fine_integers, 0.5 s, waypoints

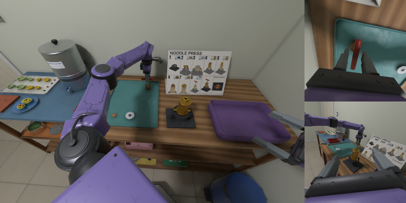R 481 -80 293, 6 100 -7, 94 -3 35, 94. L 585 549 101, 0 0 -100, -77 -64 0, 38. Base. Camera 108 54 611, 49 46 -74, 69 -73 0
48054,-7980,29315,-11110,-15114,-14667,9400,58511,54864,10054,28396,-13338,-5,3796,0,0,0

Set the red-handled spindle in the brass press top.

48019,-8086,29283,-11108,-15112,-14669,9400,58537,54876,9991,28401,-13351,9,3096,0,0,-3
